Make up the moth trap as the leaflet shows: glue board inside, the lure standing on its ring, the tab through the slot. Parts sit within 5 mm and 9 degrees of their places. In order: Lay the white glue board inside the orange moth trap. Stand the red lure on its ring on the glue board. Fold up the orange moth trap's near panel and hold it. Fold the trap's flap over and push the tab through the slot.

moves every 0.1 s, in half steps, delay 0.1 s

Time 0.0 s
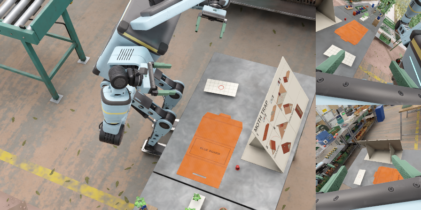C554 R468834516591538516510516402110e397885492 L508882619470540413406472520110e525922714

hold
B499499500
B498496501
B497492502
B495488503
B492484504
B490481505
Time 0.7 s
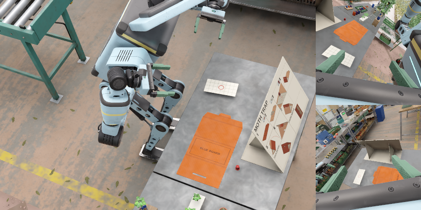C554 R467834514591538516511516402110e396885489 L506882617471540413406472519110e522922712

B489477505
B488474506
B487471507
B486469507
B484467508
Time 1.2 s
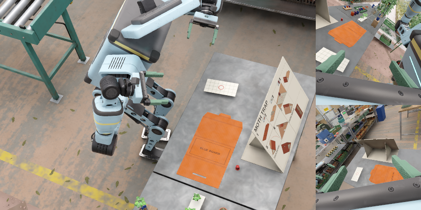C554 R460834504591538518513516402110e389885478 L497882609473540412405472517110e511922704

B483465508
B483463509
B483462509
B482462509
B482462509
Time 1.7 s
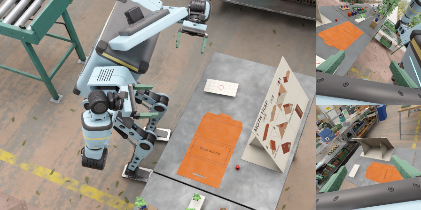C554 R448834488590538522516516403110e378885458 L482882594476540411405472514110e491922688

B482462509
B482462509
B483463509
B484464509
B485466508
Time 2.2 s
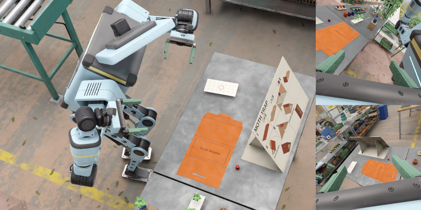C554 R439834474589538524519516403110e370885443 L469882581478540411404472511110e477922677

B485469507
B486472507
B488474506
B490477505
B491480505
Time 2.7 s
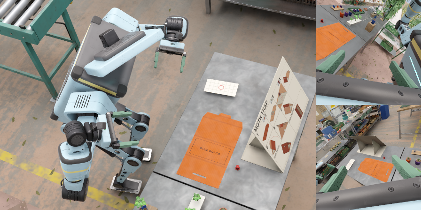C554 R431834461588538527522516404110e363885429 L458881569481540410404472508110e464922665

B492484504
B494488503
B496492502
B498496501
hold
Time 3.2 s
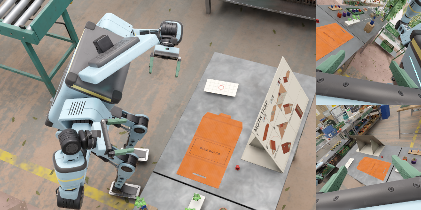C554 R427834454588538528523516404110e360885421 L453882562482540410404472507110e457922659

hold
R513522513500500500460 L529516508509486502488
R526548523498498499460 L562534515520470503500
R540574534497498500460 L588548521528456504500
R548590543497498500460 L603556527532448505500
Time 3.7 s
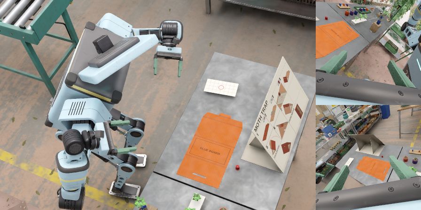C554 R430839457588538528524516404092e361889421 L460885564491546411404471495098e457920662

R553600549497496500469 L608558531533446506500
R557602547497496500500 L608558534533446506500
R571598530497496500500 L607558533533446506500
R584590512496496499500 L605558534535444507500
R588590511 L605558534536444506500
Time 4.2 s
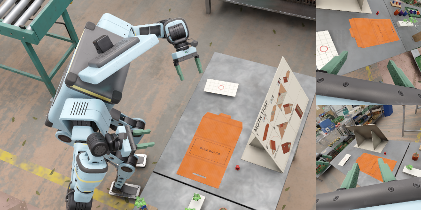C554 R448867468587539530527513405046e362908426 L491902573530572438425477437098e460911664

R585596518497498500500 L604558536535446504500
R575600528497498500500 L598560536533446506500
R567602535496498499500 L588564533532452505500
R558604546 L555566520520468503500
R551604552498498499500e527536514 L522564507509486502500
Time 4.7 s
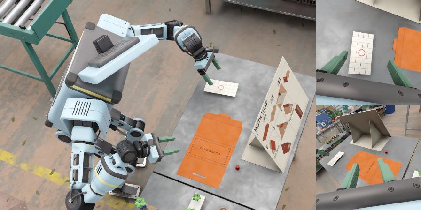C554 R469894476586540531529510405046e363911427 L517918582546587481465498407098e465908655

R539602561497498500500e539564528 L504542501503496500500
R536602564496502505500e551580542
R550592549493512515500e581578553
R572574528493520525500 L500498500
R595546493493526532500
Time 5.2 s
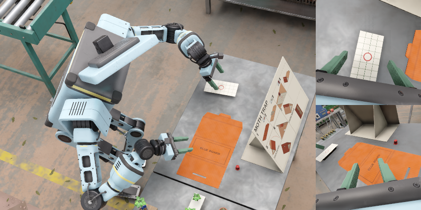C554 R480918490585545527527508404046e375926436 L519925583546587484468500405098e465910655

R606518461493532538500
R610496441492534539500
R605484434492536539500
R596486436493534538500
R584494441496530535500
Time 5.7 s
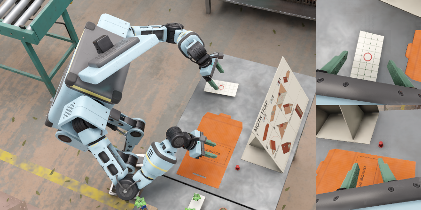C554 R510922480567575498493504400046e419921451 L519925583546587484468500405098e465910655

R556518458497522523500
R524542478497512510500
R506540492
R501518496500500500500
hold
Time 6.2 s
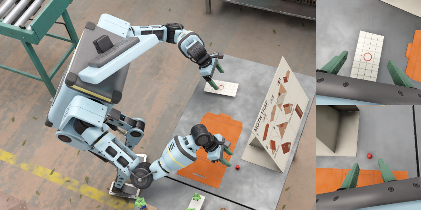C554 R520928473554583488480500402046e426917455 L519925583546587484468500405098e465910655

hold
R514514495500500500494 L508516496
R529528492 L513530493
R537542491 L516542492
R537546491 L516544492
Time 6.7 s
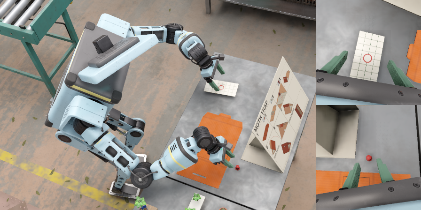C554 R523931472554584489480500402040e427917456 L520928582546587484468500405098e464912655

R525544494 L509540495
R511536496501502498500 L503532500
R503522500 L500518500
hold
hold
